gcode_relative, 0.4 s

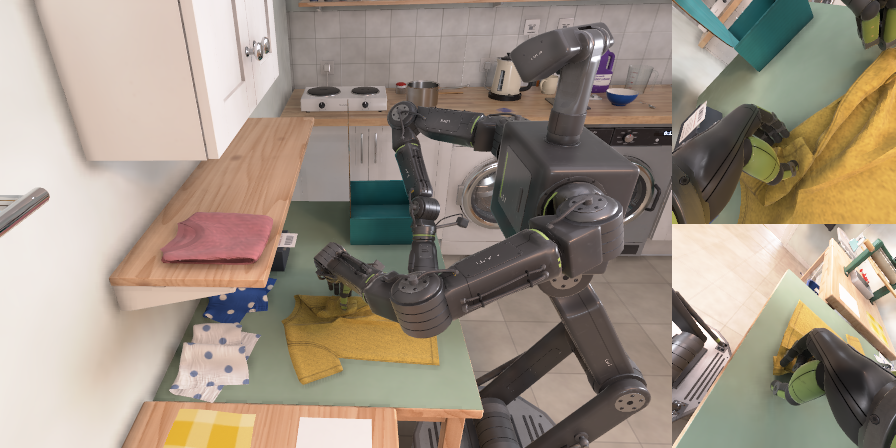R 253 -66 844, 1 0 -100, 5 100 0, 13, tips 15 27 125, 15 66 125, 6 43 74, -10 40 66, -21 39 60. L 472 -24 850, -1 1 -100, 8 100 1, 37, tips 15 -21 124, 21 -73 125, 4 -73 126, -12 -74 122, -27 -76 109. Base. Camera 439 893 1625, 5 -86 -51, -100 -4 -3

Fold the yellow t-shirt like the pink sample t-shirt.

T1 G91 G1 X-0.2 Y0.3 Z-2.9 A-0.1 B-0.4 C0.5 S13.1
T2 G91 G1 X-0.9 Y-0.1 Z-2.8 A0.0 B0.0 C0.0 S37.4
